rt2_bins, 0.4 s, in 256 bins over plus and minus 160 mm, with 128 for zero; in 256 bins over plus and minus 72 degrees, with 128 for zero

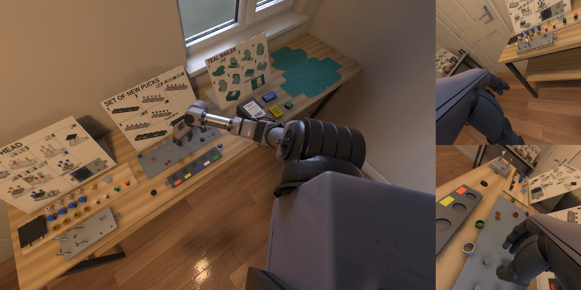R 453 -429 49, 0 0 -100, 77 64 0, 30, tips 15 24 124, 22 69 126, 5 69 125, -11 40 66, -27 38 60. L 320 310 187, 0 0 -100, -100 0 0, 96, tips 15 12 123, 26 -105 124, 5 -106 125, -16 -106 122, -40 -102 103. Base. Camera 176 -61 865, 11 -43 -89, -97 -25 0

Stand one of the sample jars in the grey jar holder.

0 158 138 128 128 128 128 175 128 128 128 128 128 128 128 128 128 128 128 128 128 128 128 128 128 128 128 128 128 0 128 128 128 128 128 128 128 128 128 128 128 128 128 128 128 128 128 128
